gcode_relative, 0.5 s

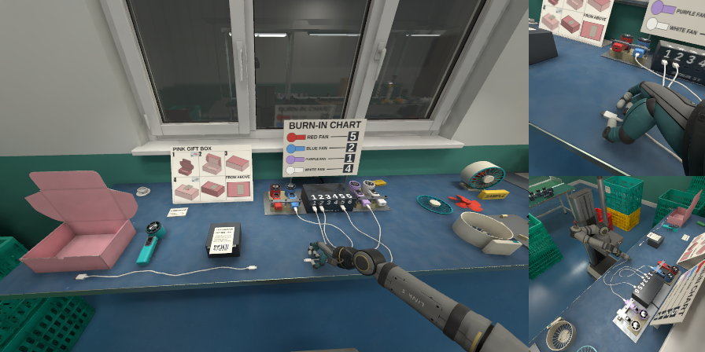R 411 -31 10, 0 57 -82, 100 0 0, 12, tips 14 22 91, 14 57 91, 5 36 62. Base. Camera 29 154 617, 85 -4 -53, -4 -100 0

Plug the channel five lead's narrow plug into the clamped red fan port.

G91 G1 X-0.3 Y1.6 Z-8.5 A0.0 B0.0 C0.0 S13.3
M100 (thumb) -0.7 -1.0 0.5
M100 (index) 0.3 -0.1 0.9
